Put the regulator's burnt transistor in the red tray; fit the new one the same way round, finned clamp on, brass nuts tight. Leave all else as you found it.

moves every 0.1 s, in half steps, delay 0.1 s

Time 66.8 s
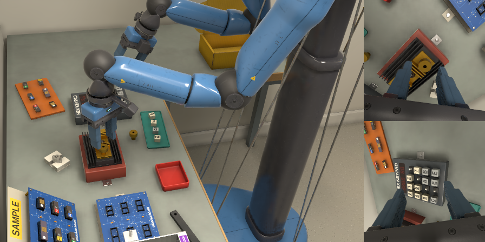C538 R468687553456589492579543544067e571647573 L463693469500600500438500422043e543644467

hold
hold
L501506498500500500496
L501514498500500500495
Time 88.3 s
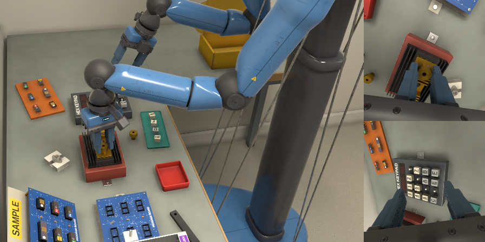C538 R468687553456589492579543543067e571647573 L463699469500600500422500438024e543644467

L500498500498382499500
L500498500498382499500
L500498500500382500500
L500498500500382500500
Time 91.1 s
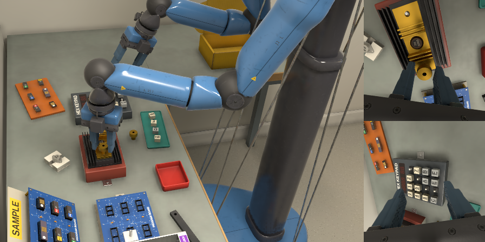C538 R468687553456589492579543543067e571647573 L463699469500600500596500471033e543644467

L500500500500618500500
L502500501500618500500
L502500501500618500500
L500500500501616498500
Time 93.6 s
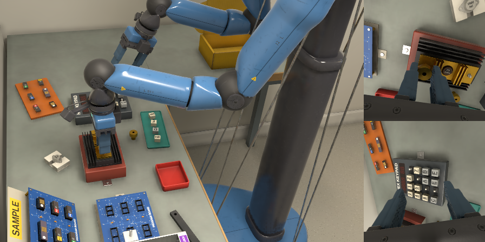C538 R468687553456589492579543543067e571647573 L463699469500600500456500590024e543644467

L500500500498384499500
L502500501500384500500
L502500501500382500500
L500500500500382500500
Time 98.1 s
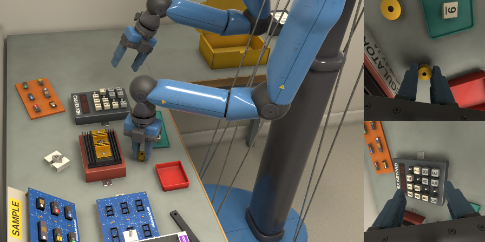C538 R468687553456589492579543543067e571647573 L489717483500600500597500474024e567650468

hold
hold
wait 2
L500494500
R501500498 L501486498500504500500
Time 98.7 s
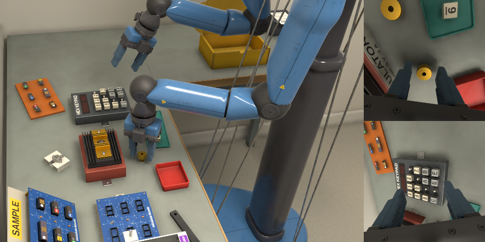C538 R468687553456589492579543543067e571647573 L489717483500600500597500474042e567650468

R499500484504492500500 L504472487498518504500
R495502464508482502500 L509460473495536506500
R489502437513470504500 L516450450491560509500
R487504413517458506500 L521446430486582511497
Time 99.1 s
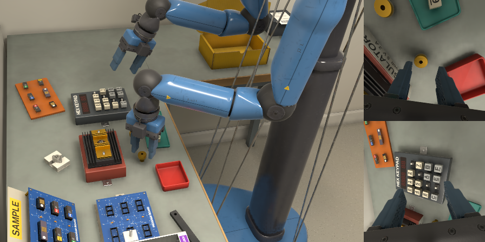C538 R467687548456589491574542553067e570648575 L490710478496600498589502455042e570651467

R486504402521452506500 L525450423482592509500
R485506399521452506500 L526454421480594508500
R486506402521452508500 L524458420477592506500
R487508404521454508500 L524460420474588507500
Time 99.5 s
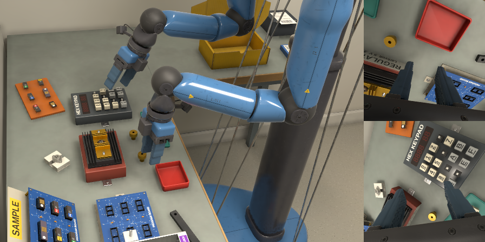C538 R464688526455589490548534581067e558650576 L495699461485599492540498408039e582651465

R486508406521454508500 L526464421473586505500
R487508409519456507500 L525466423470584501500
R487508409519456507500 L525468423468582502497
R486510411519458507500 L525474423466580501500
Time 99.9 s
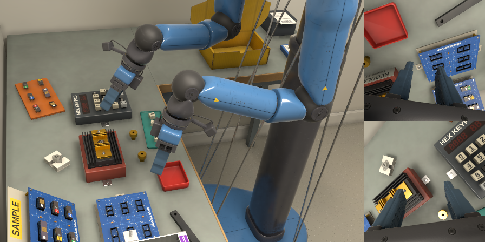C538 R461690505453588488515521597067e547651569 L501690444474595485477479405039e592650468

R487512413519458507500 L525478423465578498500
R487514418519458507500 L522484428466572497500
R488516420519460507500 L520492436468562497500
R493514438513470504500 L513496455476544499500
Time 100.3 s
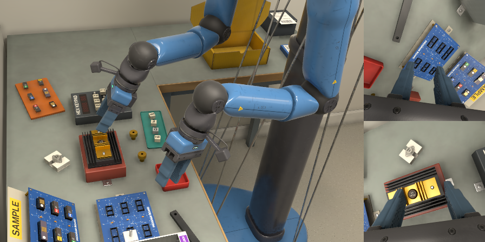C538 R458693486453587486482506598067e538650558 L506686428464591479431459440036e597649474

R496508467507484504500 L507500477487524498500
R497502487
R499500497500498500500 L500500500498502499500
hold
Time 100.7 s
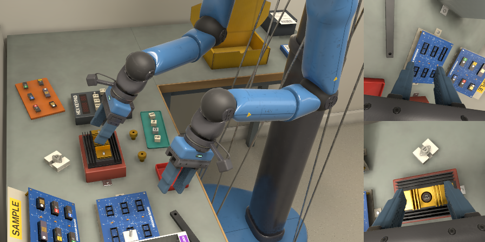C538 R457695479452587486472500596067e534648551 L508686423462590477423455455036e598648477

hold
hold
hold
R502508501
R502516501
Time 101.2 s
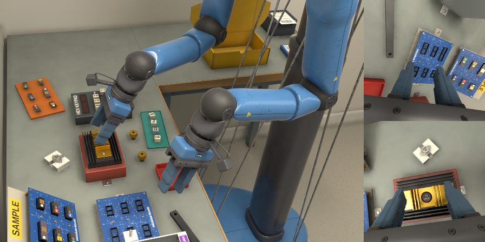C538 R457695479452587486471500596067e534648551 L508686423462590477422455455036e598648477

R500522500
R500524500
R500518500
R500510500
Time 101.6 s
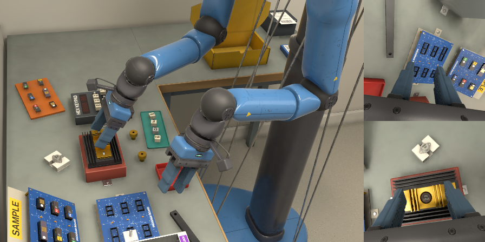C538 R457700479452587486471500596067e534648551 L508686423462590477422455455036e598648477

R501504498
hold
hold
R500502500500500500474
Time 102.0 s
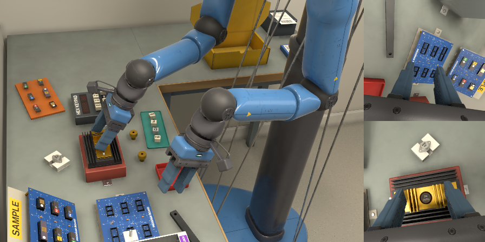C538 R458701479452587486471500596066e534648551 L508686423462589477422455455036e598648477

hold
hold
hold
hold
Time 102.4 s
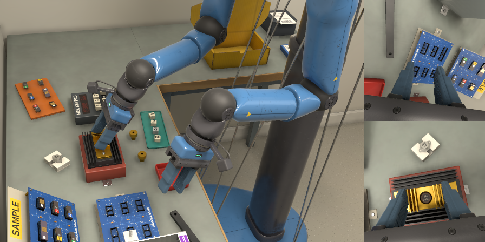C538 R458701479452587486471500596058e534648552 L508686423462590477422455455036e598648477

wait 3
R500496500
R500492500 L499500502500502500500
R500484500 L489500513496510498500
R501476503 L478502527491524496500
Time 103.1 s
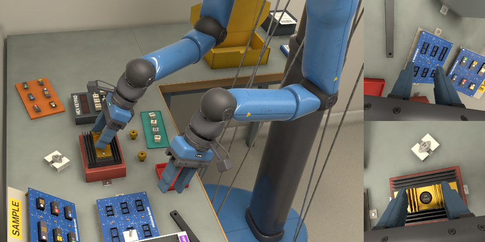C538 R458700479452587486471500596058e534648552 L507686424462590477422455457036e598648477

R507470513 L458504548483544494500
R517466529 L439506568478560491500
R530468553 L430508579476568490500
R540474576 L427510584474572489500
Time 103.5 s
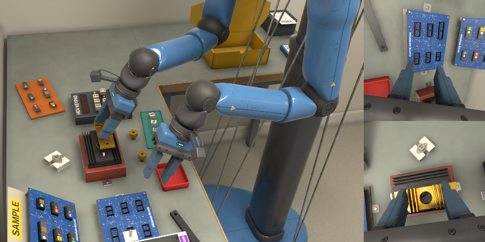C538 R460693484452587485471500596058e536649554 L497688436459589479410457494036e597649472

R548484588 L427510584471572490500
R551492595 L427510584470574492500
R552500597 L427512584471574495500
R552506597 L425514583470574494500
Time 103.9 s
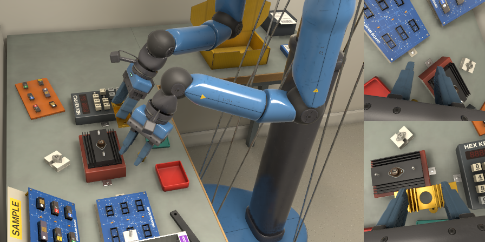C538 R471690504452587485471500596058e548651570 L480690454455588484420469552036e587651466

R553512596 L425516583470572494500
R552516593 L427518580469570496500
R546518583 L436520571470564496500
R538518568 L447518561477554497500
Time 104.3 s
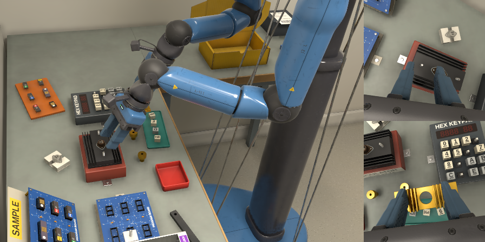C538 R483693524452587485471500596058e565647587 L464694472451586488459490591036e573651466

R524514541 L465512539485536499500
R513508520 L482506518494518499500
L495504506498506499500
L500502500500502500500
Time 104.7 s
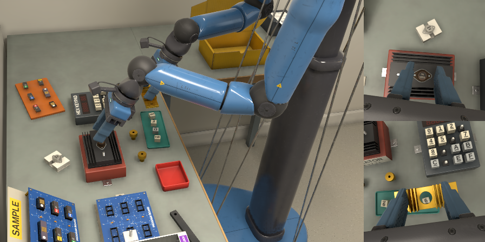C538 R487696533452587486471500596058e575643594 L457697480450586490481500598036e565650468

R500500500
L500498500
L500500500500500500496
L500506500
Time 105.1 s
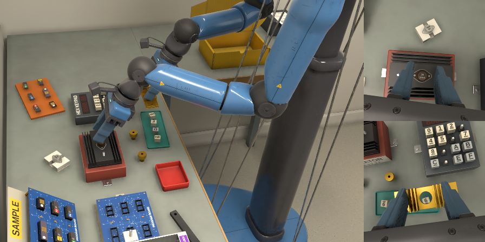C538 R487696533452587486471500596058e575643594 L458697480450586491481500598036e565650468

L500516500500500500494
L498524499
L498526499
L501518498
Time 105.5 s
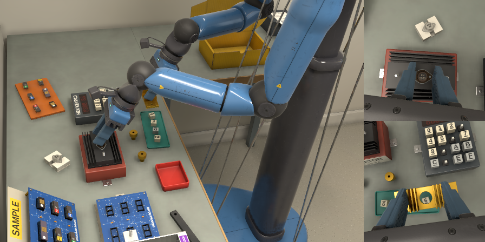C538 R487696533452587486471500596058e575643594 L457701480450586491482500598030e565650468

L503510499
hold
L500500500
L500500500500500500470
hold
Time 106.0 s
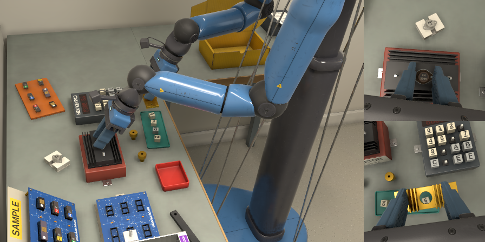C538 R487696533452587486471500596058e575643594 L458703480450586491482500598030e565650468

hold
hold
hold
hold
hold
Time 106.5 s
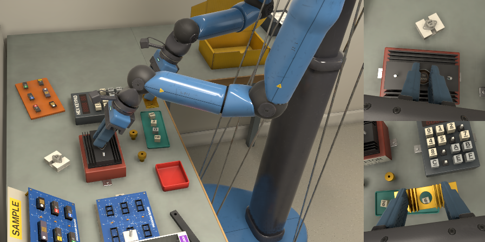C538 R487696533452587486471500596058e575643594 L458703480450586491482500598018e565650468

hold
L500494500
L500490500
L500484500
L503478499
L515472496500498500500
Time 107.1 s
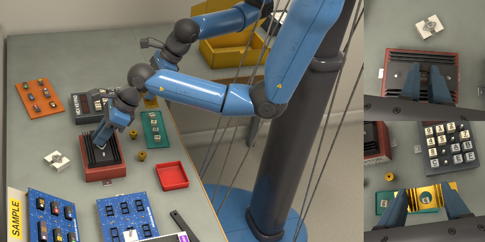C538 R487696533452587486471500596058e575643594 L457701480450586491482500598018e565650468

L531470491
L560478483501496498500
L584488475502492496500
L597502470502490496500
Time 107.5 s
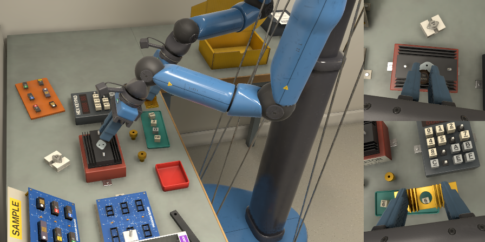C538 R487696533452587486471500596058e575643594 L465695478451586490480500598018e572651467

L605514469501490494500
L605524469501490494500
L603530468501490494500
L597534470500492496500
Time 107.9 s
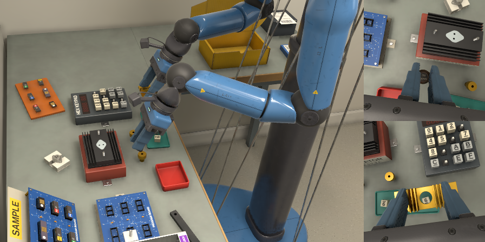C538 R487696533452587486471500596058e575643593 L487698471455588488472499596018e592650463

L587534474500492496500
L563528480
L539518488501496498500
L518508495
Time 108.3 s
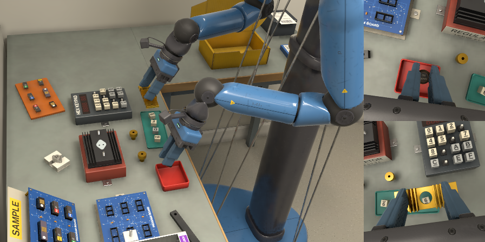C538 R487696533452587486471500596058e575643594 L506705465458590486467500594018e609646460

hold
L500500500
hold
hold
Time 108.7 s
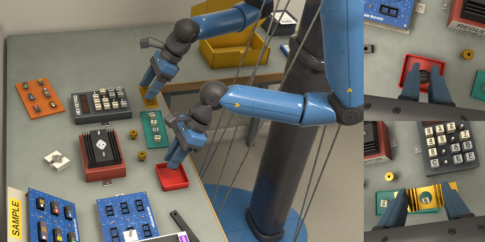C538 R487696533452587486471500596058e575643594 L508706465459590485466500594018e611645460

hold
L499510502
L499520502
L499530502
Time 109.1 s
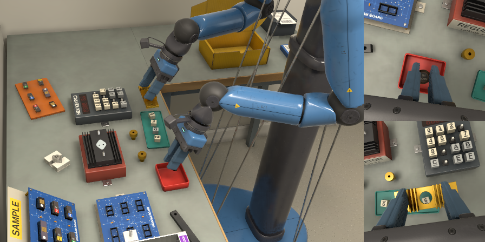C538 R487696533452587486471500596058e575643594 L508707465459590485466500594018e611645460

L501534503
L501528503
L500518500
L500510500
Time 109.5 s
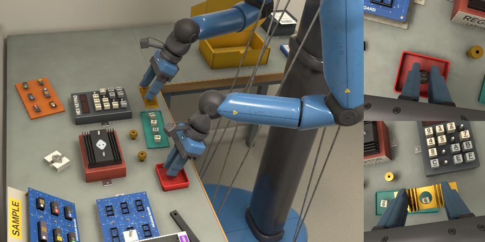C538 R487696533452587486471500596058e575643594 L508714465459590485466500594018e610645460

L500504500500500500515
hold
L500500500
hold
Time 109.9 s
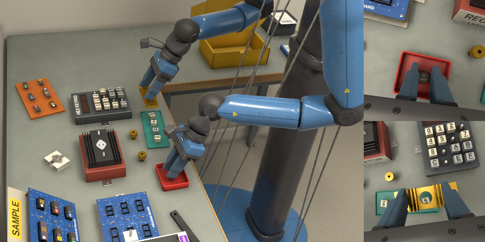C538 R487696533452587486471500596058e575643594 L508715465459590485466500594030e609645460

hold
hold
L500494500
L499486502
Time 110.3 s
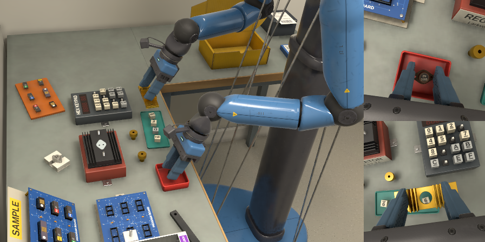C538 R487696533452587486471500596058e575643594 L508715465459590485466500594033e609645460

L493472501500502500500
L481460502501502498503
L460450505500502496500
L437444509501504494505
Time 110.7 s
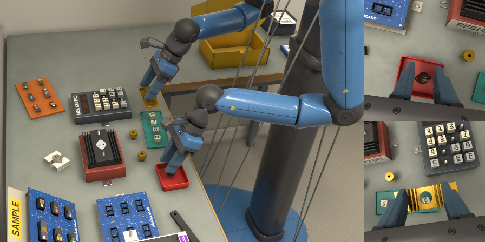C538 R487696533452587486471500596058e575643594 L505708466459590486467500594033e608646460

L416450512501506494500
L404460513501506494500
L398470512502504492500
L395480513502504492504
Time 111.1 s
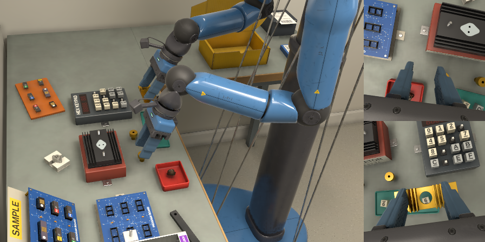C538 R487696533452587486471500596058e575643594 L486698468463592488471501596038e590650464

L393488514501506494500
L393496514503506495503
L393504514503506495500
L395512513503506495500
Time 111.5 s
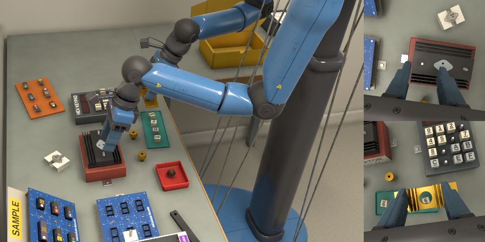C538 R487696533452587486471500596058e575643594 L462696471468594491475501597045e563650467

L397520514503506495500
L402530514501504494504
L414538511501504494500
L430538510502504496500
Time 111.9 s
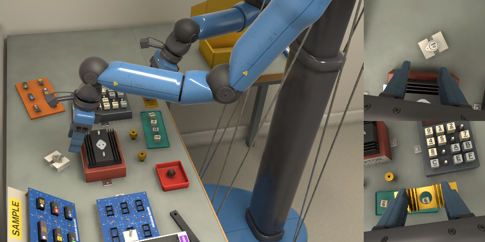C538 R487696533452587486471500596058e575643594 L440702474473596493479501598049e538641470

L456528507503504499500
L480516504
L497508501500500500500
hold
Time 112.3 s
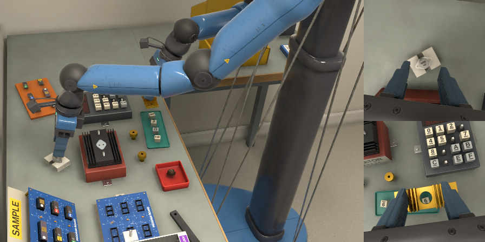C538 R487696533452587486471500596058e575643594 L431707475474597495481500598049e524633471

hold
hold
hold
hold
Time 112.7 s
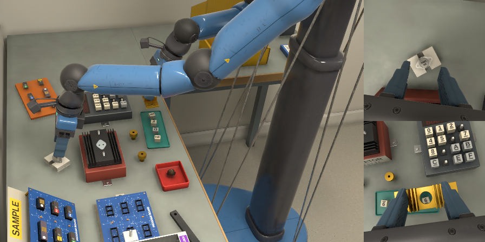C538 R487696533452587486471500596058e575643594 L431707475474597495481500598049e524633471

L500502500
hold
L498500499
hold
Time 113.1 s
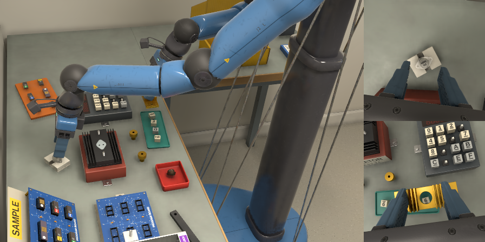C538 R487696533452587486471500596058e575643594 L431707475474597495481500598049e524633471

hold
hold
L494508499500500500491
L486516497500498500481
L480522495500496500500
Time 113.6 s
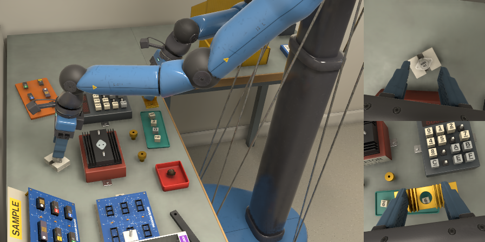C538 R487696533452587486471500596058e575643594 L431708475475597495481500598049e523632471

L480528495
L488526496
L498518499
L502510501
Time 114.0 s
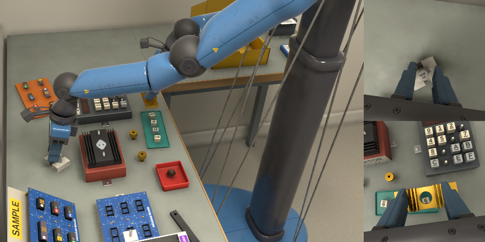C538 R487696533452587486471500596058e575643594 L427714474475597494479500598030e515625471

hold
L500500500
L500500500500500500470
L500500500
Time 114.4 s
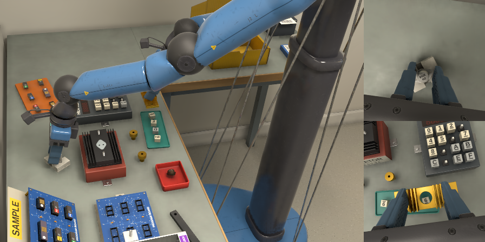C538 R487696533452587486471500596058e575643594 L427715474475597494479500598030e514624471

hold
hold
hold
hold
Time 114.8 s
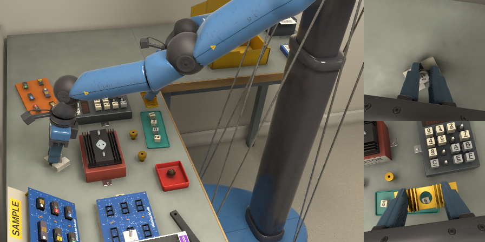C538 R487696533452587486471500596058e575643594 L427715474475597494479500598019e514624471

hold
hold
L500496500
L500490500
L500482500500498500500
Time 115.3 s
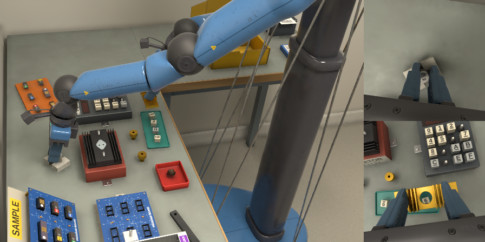C538 R487696533452587486471500596058e575643594 L427715474475597494479500598018e514624471

L502476501503494499500
L508470502506476496500
L515466501510456494500
L522462504512432490500
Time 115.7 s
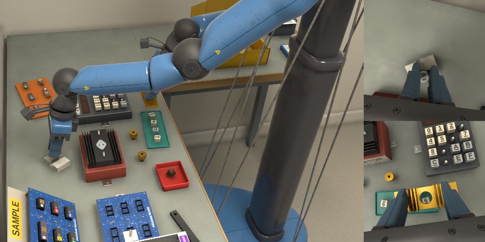C538 R487696533452587486471500596058e575643594 L428709474477597494466497594018e517627471

L530464506515410487500
L537468507513400487500
L541474507509398487500
L543478508504398487500
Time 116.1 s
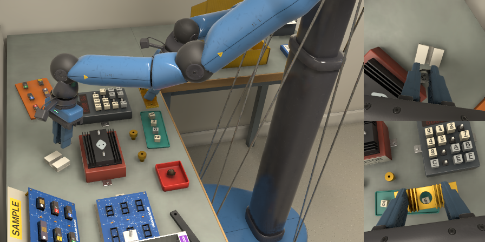C538 R487696533452587486471500596058e575643594 L435702475490599493414495551018e519629471

L543480508502398487500
L545484509497396487500
L547488510495396488500
L547490510490398488500
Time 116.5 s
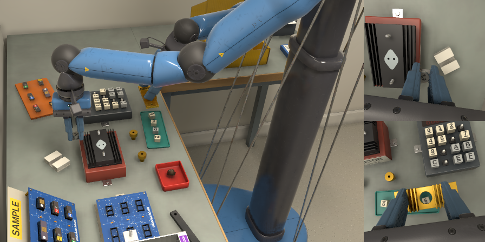C538 R487696533452587486471500596058e575643594 L445698477505599491403503475018e520630473

L548494511487398487500
L547498510485406490500
L543504508484420492500
L532506507487444494500
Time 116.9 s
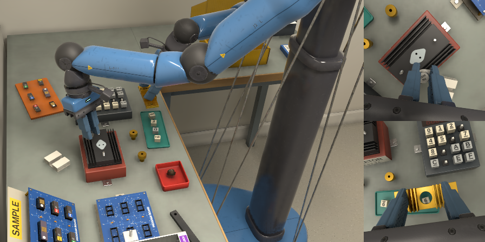C538 R487696533452587486471500596058e575643594 L455697480520598491445503417018e522631474

L522504504493468496500
L511502501496486498500
L502502501
hold
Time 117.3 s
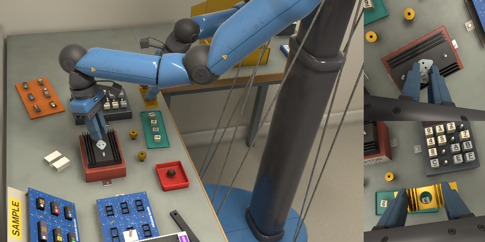C538 R487696533452587486471500596058e575643594 L459698480525596490464500407018e524632474

hold
hold
L503500499
L505502498
L508504497
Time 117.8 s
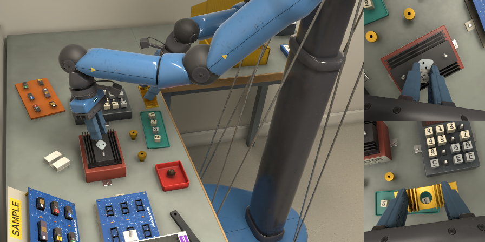C538 R487696533452587486471500596058e575643594 L459698480524596490464500407018e523632474

L509504496
L509504496
L508506497
L508506497
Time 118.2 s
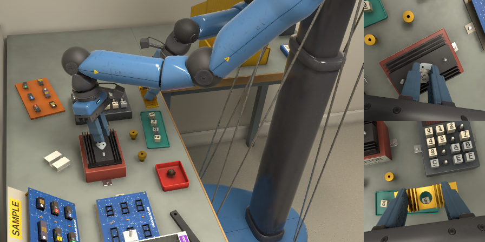C538 R487696533452587486471500596058e575643594 L461699480524597490464500407018e525633473

L508508497
L505510498
L503510499
L500510500
